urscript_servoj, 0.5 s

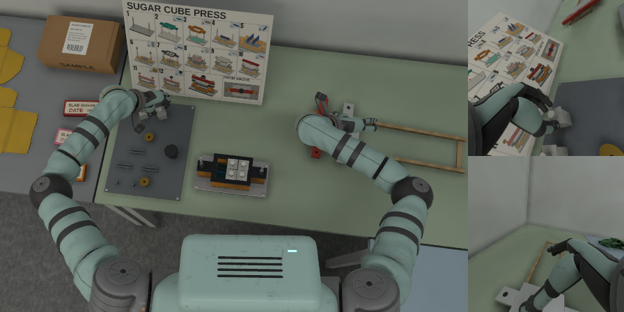R joints 59 44 -64 92 125 161 -87, 556 -305 119, 56 -30 -77, -27 -95 17, 81, tips 12 -17 100, 17 93 103, 3 96 102. L joints 54 57 -56 75 103 -51 -12, 584 270 57, 0 0 -100, -72 69 0, 25, tips 12 -20 104, 20 -58 105, 5 -58 105. Torso joints 263. Base. Camera 83 21 1234, 29 1 -96, 4 -100 0
servoj([1.0214, 0.7592, -1.1084, 1.6008, 2.1860, 2.8059, -1.5260]) # right
rq_move(0) # right
set_thumb([0.012, -0.017, 0.100]) # right
set_index([0.017, 0.093, 0.103]) # right
set_middle([0.003, 0.096, 0.102]) # right
servoj([0.9371, 0.9910, -0.9687, 1.3036, 1.7935, -0.8836, -0.2142]) # left
rq_move(176) # left
set_thumb([0.012, -0.020, 0.104]) # left
set_index([0.020, -0.058, 0.105]) # left
set_middle([0.005, -0.058, 0.105]) # left
set_torso([0.263])
set_base([0.000, 0.000, 0.0000])

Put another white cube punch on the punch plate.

set_index([0.017, 0.096, 0.101]) # right
servoj([0.9326, 0.9821, -0.9687, 1.2929, 1.7891, -0.8762, -0.2237]) # left
rq_move(202) # left
set_thumb([0.012, -0.024, 0.104]) # left
set_index([0.020, -0.054, 0.105]) # left
set_middle([0.005, -0.053, 0.105]) # left
set_base([0.000, 0.000, 0.0001])
